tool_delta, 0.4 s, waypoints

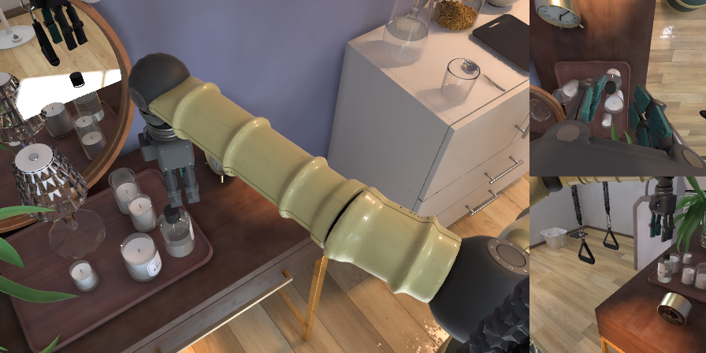R -145 706 520, -1 100 0, 30 0 -95, 50. Camera 939, 0 80 60, 100 -1 0

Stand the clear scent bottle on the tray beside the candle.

done
